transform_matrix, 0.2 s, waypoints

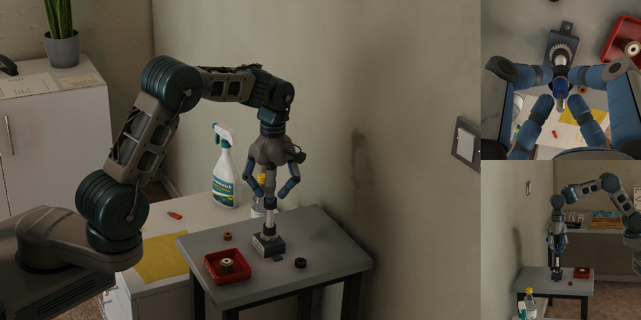R 552 -186 169, 0 0 -100, -63 77 0, 31, tips 0 -25 157, 24 0 156, 0 24 157, -25 0 157. Base. Camera -509 -1151 1028, 62 63 -47, 71 -70 1
matrix: -0.773 -0.634 0.001 0.552 -0.634 0.773 0.000 -0.186 -0.001 -0.001 -1.000 0.169; gripper: 0.031; thumb: 0.000 -0.025 0.157; index: 0.024 0.000 0.156; middle: 0.000 0.024 0.157; ring: -0.025 0.000 0.157
base: 0.000 0.000 0.000

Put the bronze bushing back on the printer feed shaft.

matrix: -0.781 -0.625 -0.002 0.552 -0.625 0.781 0.001 -0.186 0.001 0.002 -1.000 0.171; gripper: 0.035; thumb: 0.000 -0.026 0.157; index: 0.027 0.000 0.157; middle: 0.000 0.027 0.157; ring: -0.027 0.000 0.158
